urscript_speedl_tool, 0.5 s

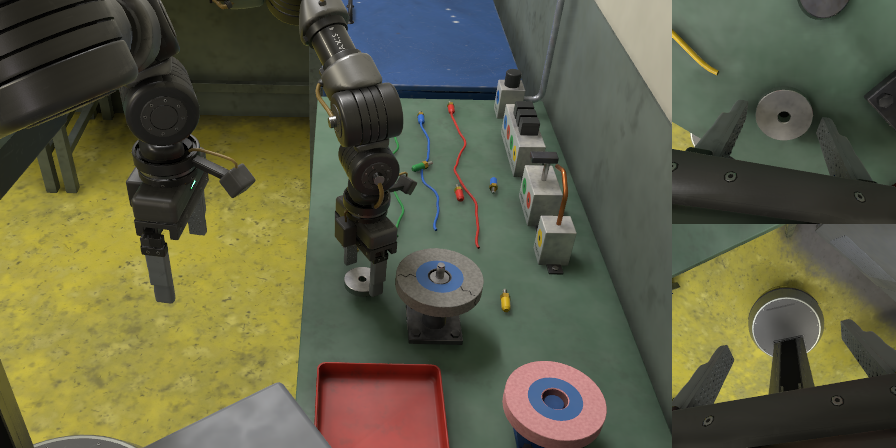R -171 589 675, 0 100 0, -16 0 -99, 110. L 54 816 904, 0 100 -1, 47 -1 -88, 72. Camera 842, 1 62 78, 100 -1 0

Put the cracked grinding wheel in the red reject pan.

speedl(in_tool([0.000, 0.000, 0.000, 0.00, 0.00, 0.00]), a=5) # right
rq_move(0) # right
speedl(in_tool([0.016, -0.005, -0.041, -0.63, 0.00, 0.00]), a=5) # left
rq_move(89) # left
